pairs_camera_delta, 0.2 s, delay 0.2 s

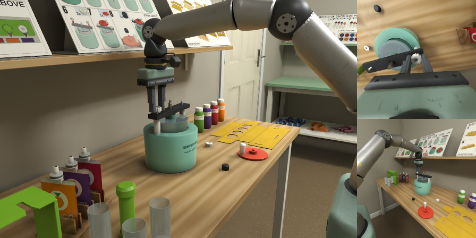R -67 -36 899, 0 96 27, -68 20 -71, 27. Camera 424, 0 -96 -27

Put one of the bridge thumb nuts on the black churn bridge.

position x=+0 y=+3 z=+1 rotation rx=+0.1 ry=+49.8 rz=+14.1 grip=-27
